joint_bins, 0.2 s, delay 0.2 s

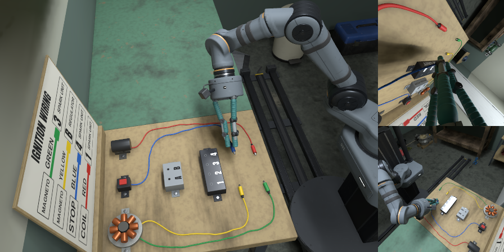R joints 57 -36 31 91 14 97 37, 520 -53 65, 1 73 -69, -97 16 16, 14. Torso joints 578. Base. Camera 693 509 870, -5 -63 -78, -99 14 -5

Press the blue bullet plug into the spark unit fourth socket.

123 125 121 120 116 126 122 15 128 128 128 128
